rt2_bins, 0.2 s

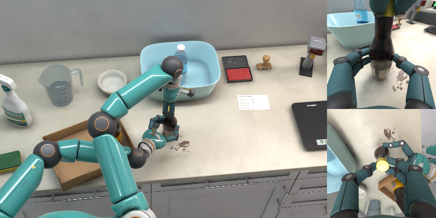R 526 -383 178, 0 0 -100, -95 30 0, 19, tips 0 -18 145, 12 19 146, -12 18 146. L 519 -379 85, 75 -58 -31, -61 -79 -1, 47, tips 0 32 145, 12 -32 146, -12 -32 146. Camera -491 -221 1630, 57 -8 -82, -10 -99 2

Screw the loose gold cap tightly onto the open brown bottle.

0 128 127 127 128 128 59 246 128 128 128 128 128 128 128 128 128 128 128 128 128 128 128 191 128 128 128 128 128 128 128 128 128
